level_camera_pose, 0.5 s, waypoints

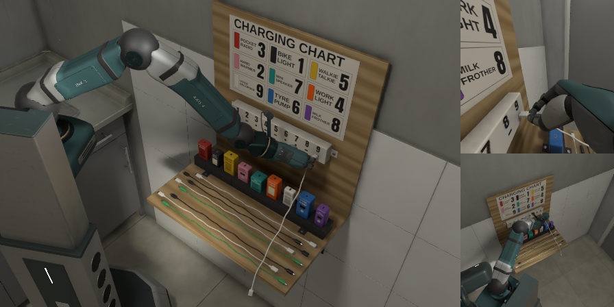R 232 922 983, 59 65 48, 68 -8 -73, 0, tips 17 41 123, 20 51 124, 6 45 63. Base. Camera 1989, 0 67 74, 100 0 0
R558730496559565548568492427000t500500500i500500500m500500500 B500500500

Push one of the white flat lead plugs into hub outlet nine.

R560731498559565548568492427000t499513495i500487494
